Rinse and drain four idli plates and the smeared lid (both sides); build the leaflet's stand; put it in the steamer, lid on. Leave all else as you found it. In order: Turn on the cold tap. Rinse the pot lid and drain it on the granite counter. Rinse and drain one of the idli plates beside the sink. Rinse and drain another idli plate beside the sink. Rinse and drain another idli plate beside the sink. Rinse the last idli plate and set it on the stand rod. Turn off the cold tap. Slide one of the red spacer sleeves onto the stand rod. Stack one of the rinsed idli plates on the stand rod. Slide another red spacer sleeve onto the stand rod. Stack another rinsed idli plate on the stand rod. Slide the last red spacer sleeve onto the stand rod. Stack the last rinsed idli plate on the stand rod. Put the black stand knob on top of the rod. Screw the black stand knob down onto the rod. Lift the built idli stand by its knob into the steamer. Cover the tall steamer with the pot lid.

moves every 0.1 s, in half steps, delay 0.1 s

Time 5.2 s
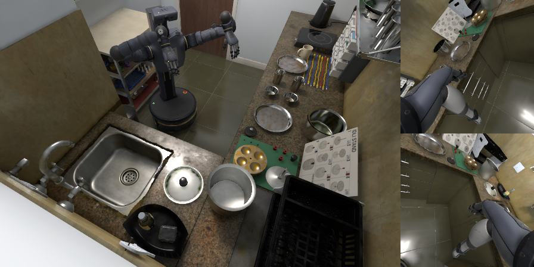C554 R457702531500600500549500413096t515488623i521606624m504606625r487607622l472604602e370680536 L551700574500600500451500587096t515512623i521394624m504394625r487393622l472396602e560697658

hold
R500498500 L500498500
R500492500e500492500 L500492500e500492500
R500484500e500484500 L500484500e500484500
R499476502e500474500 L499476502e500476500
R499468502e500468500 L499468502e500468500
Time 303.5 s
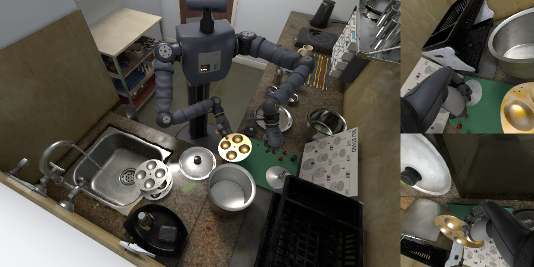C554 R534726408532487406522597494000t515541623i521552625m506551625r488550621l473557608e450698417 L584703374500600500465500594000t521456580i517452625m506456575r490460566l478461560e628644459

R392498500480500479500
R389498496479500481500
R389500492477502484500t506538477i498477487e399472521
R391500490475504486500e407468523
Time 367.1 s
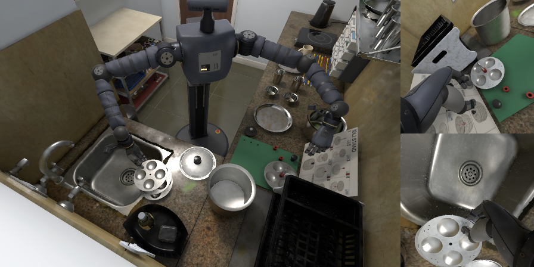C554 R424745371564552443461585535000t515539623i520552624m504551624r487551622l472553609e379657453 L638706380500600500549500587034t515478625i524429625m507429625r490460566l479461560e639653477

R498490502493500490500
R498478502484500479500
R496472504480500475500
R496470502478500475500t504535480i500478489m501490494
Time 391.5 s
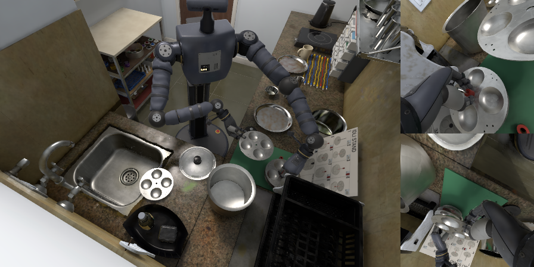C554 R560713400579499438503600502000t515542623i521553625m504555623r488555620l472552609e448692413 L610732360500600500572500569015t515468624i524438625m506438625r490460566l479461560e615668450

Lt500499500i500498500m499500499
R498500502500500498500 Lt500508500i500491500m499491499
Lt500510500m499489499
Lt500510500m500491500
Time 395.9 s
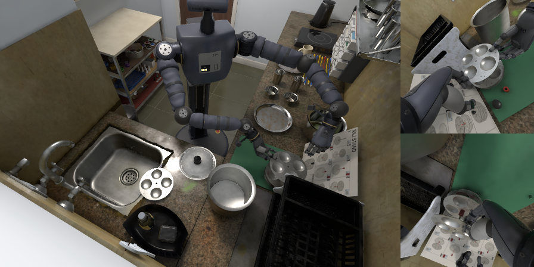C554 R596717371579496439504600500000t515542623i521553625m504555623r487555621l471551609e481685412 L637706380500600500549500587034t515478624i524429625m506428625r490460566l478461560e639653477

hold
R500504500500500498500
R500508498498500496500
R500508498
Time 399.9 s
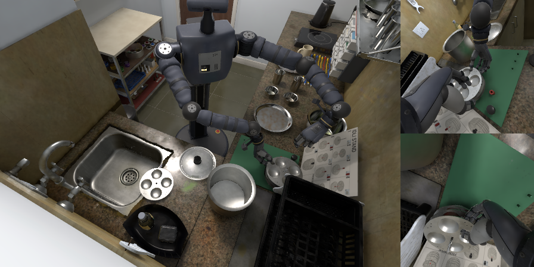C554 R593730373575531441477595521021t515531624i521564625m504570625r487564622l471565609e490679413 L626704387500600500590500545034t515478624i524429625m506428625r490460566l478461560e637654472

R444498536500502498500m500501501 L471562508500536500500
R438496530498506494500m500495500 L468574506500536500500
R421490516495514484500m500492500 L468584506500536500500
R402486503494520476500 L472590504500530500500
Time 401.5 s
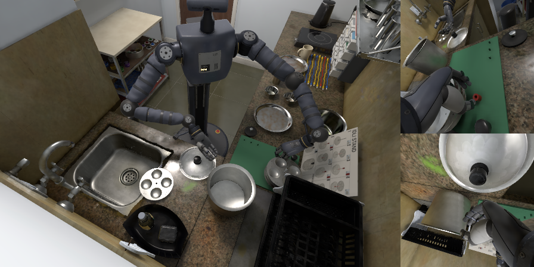C554 R510718373553479418529596494018t515531624i521564625m504564625r487564622l472566609e405686430 L617736389500600500600500510034t515478624i524429625m506428625r490460566l478461560e626668461

R387508492498484504500
R389510492501482508500
R389512494503482510500
R389516494507484512500
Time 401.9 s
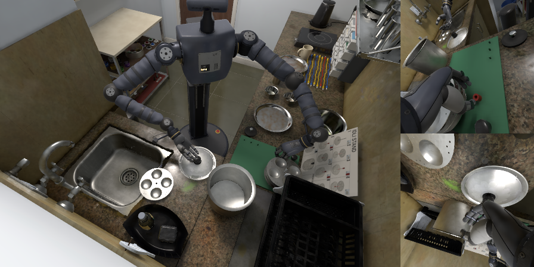C554 R486720372564482425524597498018t515531624i521564625m504564625r487564622l472566609e388670442 L617736389500600500600500510034t515478624i524429625m506428625r490460566l478461560e626668461

R389518496509484515500
R397516495509484517500
R418514498509488515500
R434512497509492511500
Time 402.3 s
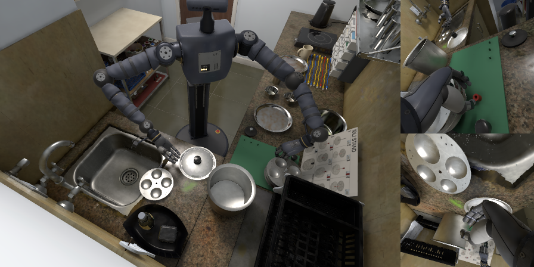C554 R465724372573495432513599506018t515531624i521564625m504564625r487564622l472566609e382656448 L617736389500600500600500510034t515478624i524429625m506428625r490460566l478461560e626668461

R440514498509494511500
R428518499509492517500
R410522500514490523500
R398528499516492527500
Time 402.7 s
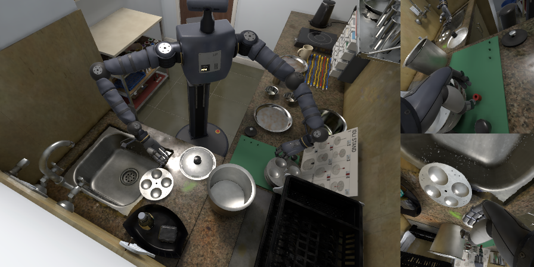C554 R450728371577509437500599514018t515531624i521564625m504564625r487564622l472566609e379651452 L617736389500600500600500510034t515478624i524429625m506428625r490460566l478461560e626668461

R398530499516492529500
R406528499516494531500
R410528498516496533500
R416528500515496535500
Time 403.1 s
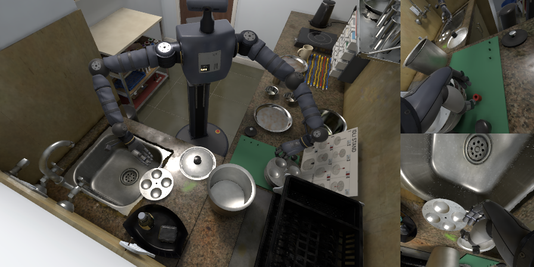C554 R428736372575534443477594526018t515531624i521564625m504564625r487564622l472566609e378649455 L617736389500600500600500510034t515478624i524429625m506428625r490460566l478461560e626668461

R422530500515498535500
R453540487510498527500
R498554472505498516500
R522546472503500508500
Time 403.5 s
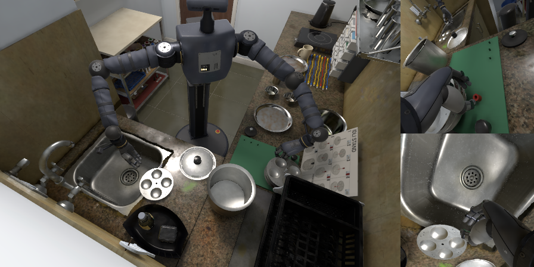C554 R418745370568552448459586532018t515531624i521564625m504564625r487564622l472566609e381651449 L617736389500600500600500510034t515478624i524429625m506428625r490460566l478461560e626668461

R517522485
R504504498
hold
hold
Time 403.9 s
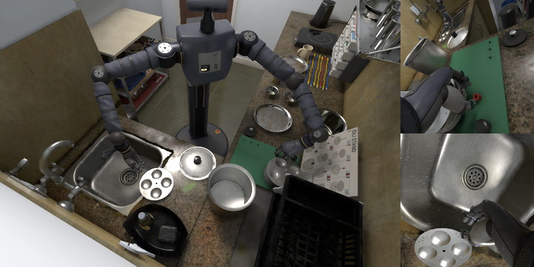C554 R420748368567553448458585533018t515531624i521564625m504564625r487564622l472566609e382653446 L617736389500600500600500510034t515478624i524429625m506428625r490460566l478461560e626668461

hold
R502500498
R502500498 L500502498
L500500498
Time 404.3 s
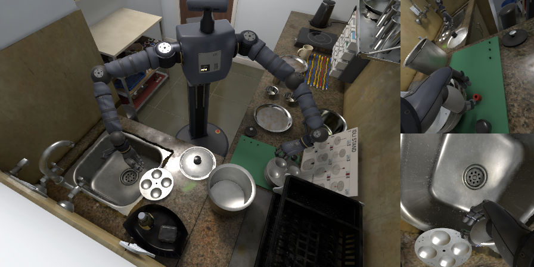C554 R420748367567553448458585533018t515531624i521564625m504564625r487564622l472566609e382653446 L617736389500600500600500510034t515478624i524429625m506428625r490460566l478461560e626668461

hold
hold
hold
R515502491t500499500i500501500m500501500r500501500l500501500 L506516506
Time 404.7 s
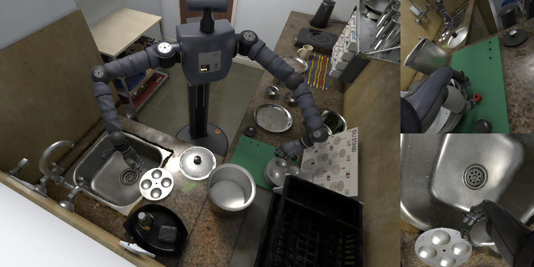C554 R420748367567553448458585533018t515531624i521564625m504564625r487564622l472566609e382653446 L617736389500600500600500510034t515478624i524429625m506428625r490460566l478461560e626668460

R531506484500502500500 L513532509
R535504479 L511536507
R529502482 L504530502
R521500482 L500528500
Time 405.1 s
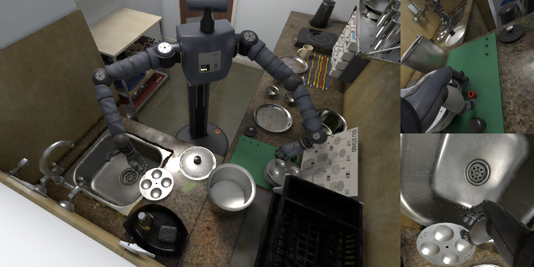C554 R427749363566553447459585533020t515530624i521564625m504565625r487565622l472567609e385654441 L619743390500600500600500510034t515478624i524429625m506428625r490460566l478461560e624671460

R519500485 L498526502500500498500
R519500485 L500516502r501500500
R519500487
R513500491
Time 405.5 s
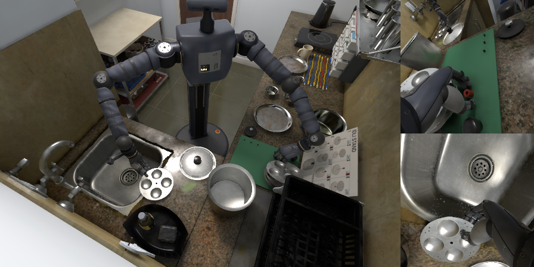C554 R431749360566553447459585533020t515530624i521564625m504565625r487565622l472567609e387655438 L619746390500600500600500510034t515478624i524429625m506428625r490460566l478461560e622673459

hold
hold
hold
hold
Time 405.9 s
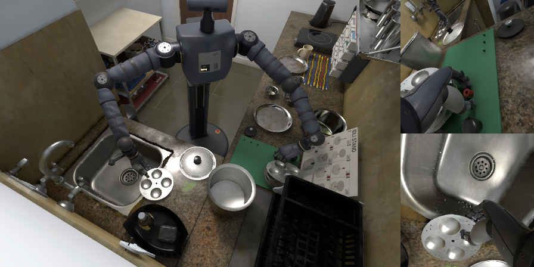C554 R431749360566553447459585533020t515530624i521564625m504565625r487565622l472567609e387655438 L619746390500600500600500510034t515478624i524429625m506428625r491460566l478461560e622673459

hold
R500500502 Lr499500499
hold
hold
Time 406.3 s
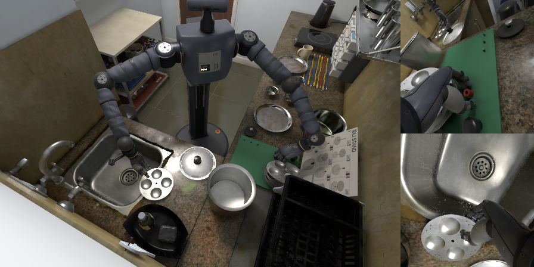C554 R431749360566553447459585533020t515530624i521564625m504565625r487565622l472567609e387655438 L619746390500600500600500510034t515478624i524429625m506428625r490460566l478461560e622673459

hold
Rt500504500i500496500m500495500r500494500l500495500 Lt500492500i500505500m500505500
Lt500490500r500500501
Ri500495500m500495500r500494500l500495500 Lt500495500i500505500m500505500
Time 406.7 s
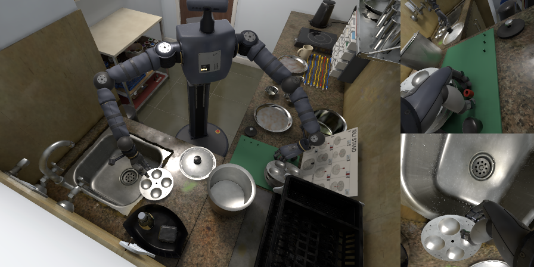C554 R431749360566553447459585533014t515532624i521562625m504561625r487561622l472563609e387655438 L619746390500600500600500510025t515472624i524432625m506432625r490460566l478461560e622673459

Rt500503500i500495500m500495500r500499499l500495500 Lt500496500i500505500m500505500
Rt500503500i500495500m500495500l500495500 Lt500501500i500502500m500502500
Ri500495500m500495500l501495500 Lt501490497i499505498m500505498r500500499l501500499
Rt500503501i500495500m500494500l501495500 Lt503476491i498511496m499511495r500500497l501500497
